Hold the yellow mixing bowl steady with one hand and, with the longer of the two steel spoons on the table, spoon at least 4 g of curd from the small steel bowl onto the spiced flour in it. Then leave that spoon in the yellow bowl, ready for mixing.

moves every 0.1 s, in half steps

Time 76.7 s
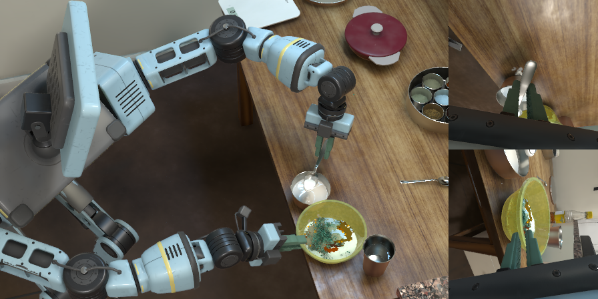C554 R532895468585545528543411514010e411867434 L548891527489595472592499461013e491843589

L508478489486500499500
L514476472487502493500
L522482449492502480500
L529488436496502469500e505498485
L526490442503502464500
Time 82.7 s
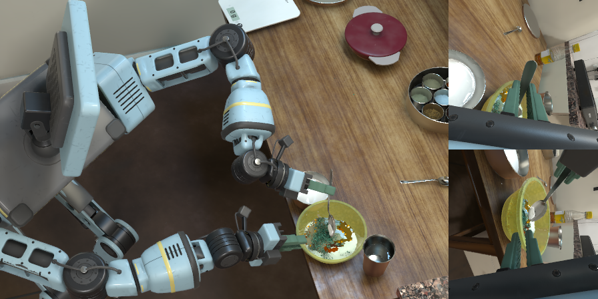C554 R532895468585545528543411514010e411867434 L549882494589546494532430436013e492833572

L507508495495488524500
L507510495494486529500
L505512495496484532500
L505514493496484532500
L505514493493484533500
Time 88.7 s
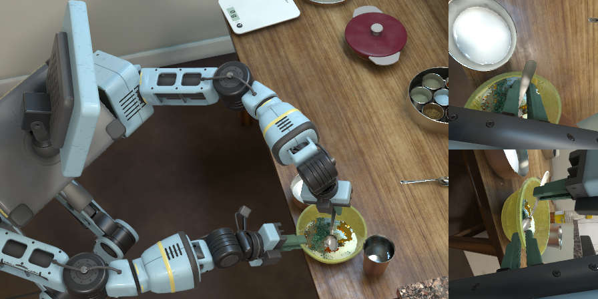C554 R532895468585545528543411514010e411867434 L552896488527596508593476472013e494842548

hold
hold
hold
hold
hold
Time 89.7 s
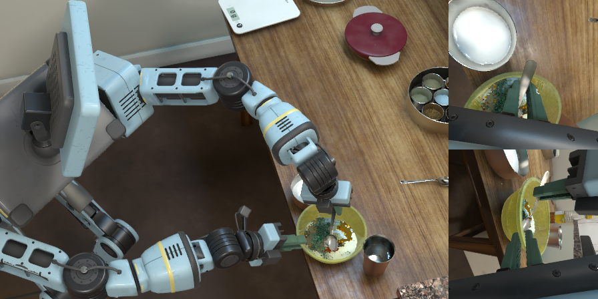C554 R532895468585545528543411514010e411867434 L552896488527596509593476472013e494842548

hold
hold
hold
hold
hold
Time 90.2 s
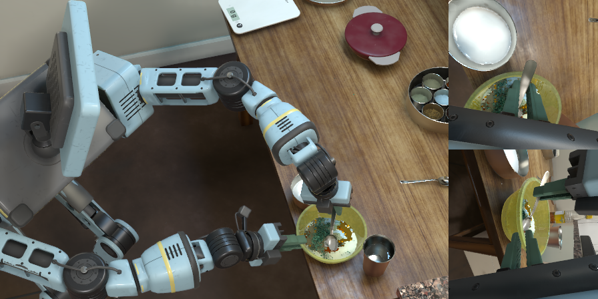C554 R532895468585545528543411514010e411867434 L552896488527596509593476472013e494842548

hold
hold
hold
R500502500500500502524 L500502498500500500510
L500502498500500500508
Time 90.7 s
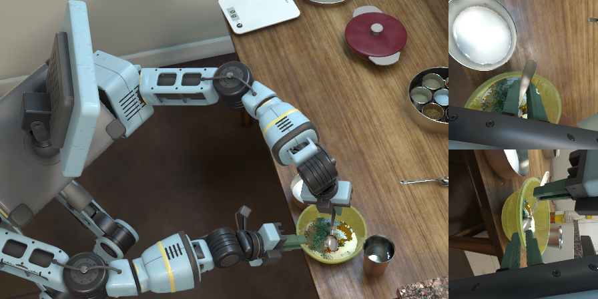C554 R532895468585545528543411515011e411867435 L552896488527596508593476472013e494842548

hold
hold
hold
R495496497 L498492502
R483492495 L494482501
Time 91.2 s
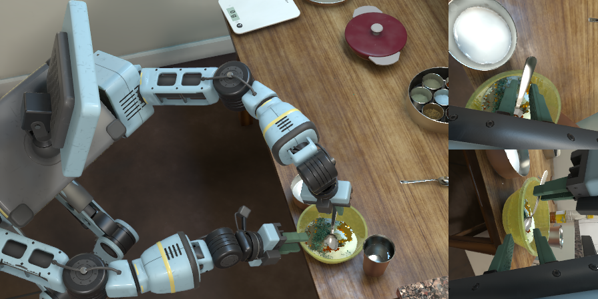C554 R531895467584546528544411515034e410867434 L552895488527596509593476472021e494842548

R467482489 L488466500498502500500
R452472484 L482454500496504499515
R448460484 L475460501493510495500
R452446484500498500516 L469482502490520490500
R465446489 L466498506486526489500
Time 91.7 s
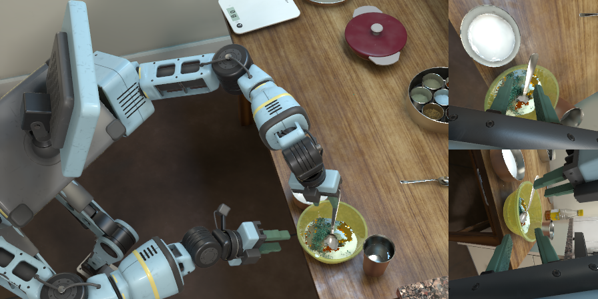C554 R519884463585545528543411515046e403860419 L545887489532595499588469464036e494837557

R479460494 L466504506484528489500
R490478498 L467508504482528486500
L467508502482528486500
L465506503484528489500
L465506503484528489500
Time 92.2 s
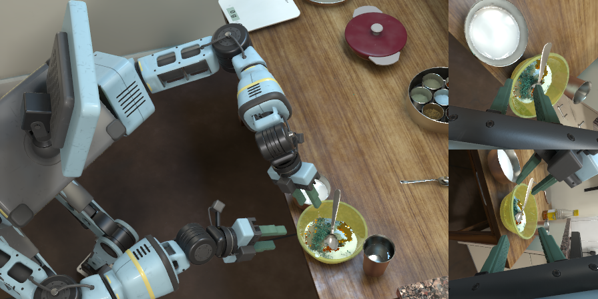C554 R517880463584546528543411515050e401857416 L535888490540588474571452448036e493840577

L471506502486522489500e493526554
L477504502489516492500
L487502502495510497500
hold
L498500500
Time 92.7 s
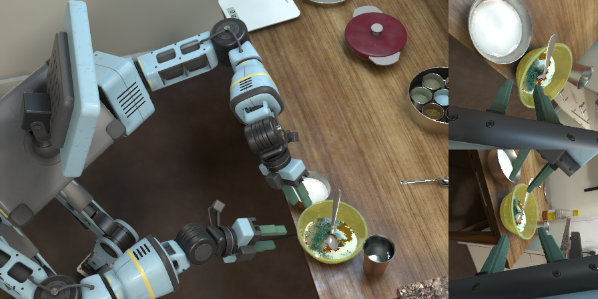C554 R517880463584545528543411515050e401857416 L531889490541584464563445445036e492844586

hold
hold
hold
hold
hold
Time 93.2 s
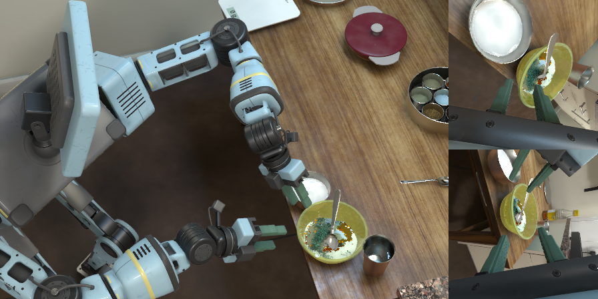C554 R517880463584545528543411515050e401857416 L531889490541584464563446445036e492844586

hold
hold
hold
hold
hold
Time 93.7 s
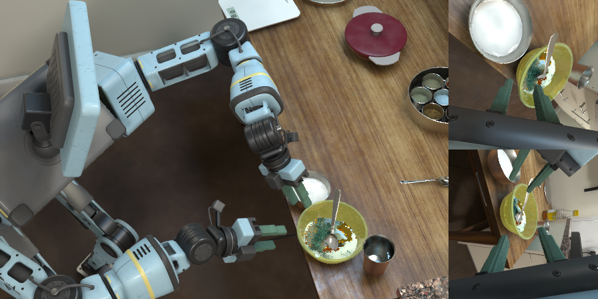C554 R517880463584545528543411515050e401857416 L531889490541584464563446445036e492844586

hold
hold
hold
hold
hold
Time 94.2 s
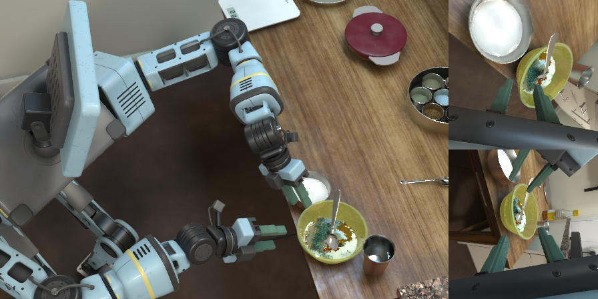C554 R517880463584545528543411515050e401857416 L531889490541584464563446445036e492844586

hold
hold
hold
hold
hold
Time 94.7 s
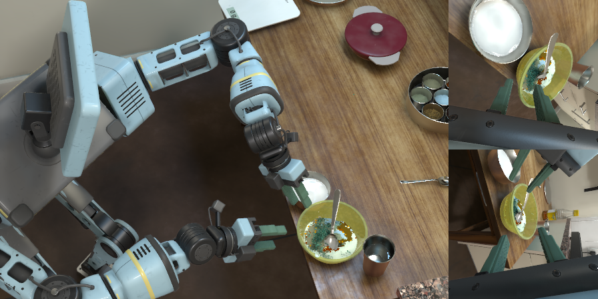C554 R517880463584545528543411515050e401857416 L531889490541584464563446445036e492844586

hold
hold
hold
hold
hold
